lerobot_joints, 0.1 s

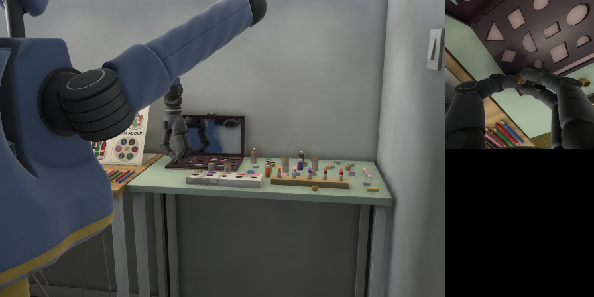R joints 117 14 -119 107 -62 19 -75, 695 36 28, -1 -1 -100, -23 -97 1, 3, tips 0 -15 159, 15 11 161, -15 11 160. Torso joints 487. Base. Camera -599 -966 459, 83 51 -24, 52 -86 -1
{"j1.pos": 117.0, "j2.pos": 13.6, "j3.pos": -119.3, "j4.pos": 107.3, "j5.pos": -61.7, "j6.pos": 18.8, "j7.pos": -75.1, "grip.pos": 2, "thumb_x.pos": 0.0, "thumb_y.pos": -14.6, "thumb_z.pos": 158.5, "index_x.pos": 15.2, "index_y.pos": 10.9, "index_z.pos": 160.7, "middle_x.pos": -15.2, "middle_y.pos": 11.2, "middle_z.pos": 159.8, "t1.pos": 487.4, "forward.pos": 0.0, "left.pos": 0.0, "turn_left.pos": 0.0}

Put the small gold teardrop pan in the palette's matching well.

{"j1.pos": 116.9, "j2.pos": 13.8, "j3.pos": -119.2, "j4.pos": 107.6, "j5.pos": -61.6, "j6.pos": 18.3, "j7.pos": -74.4, "grip.pos": 0, "thumb_x.pos": 0.0, "thumb_y.pos": -12.9, "thumb_z.pos": 157.8, "index_x.pos": 15.2, "index_y.pos": 9.3, "index_z.pos": 159.7, "middle_x.pos": -15.2, "middle_y.pos": 10.3, "middle_z.pos": 159.2, "t1.pos": 487.3, "forward.pos": 0.0, "left.pos": -0.1, "turn_left.pos": 0.0}
